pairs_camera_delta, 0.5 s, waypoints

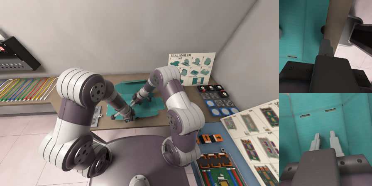R -61 94 781, -54 57 62, -12 -78 61, 25. L -49 191 679, 27 58 77, 13 77 -62, 0. Base. Head -5 52. Camera 1543, 0 -62 -79

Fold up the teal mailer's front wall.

R: position x=+0 y=+8 z=+5 rotation rx=-0.7 ry=+0.3 rz=-0.4 grip=+1 | L: position x=-22 y=-58 z=+19 rotation rx=+0.9 ry=+0.0 rz=-0.1 | base forward=+0 left=+0 turn_left=+0.0
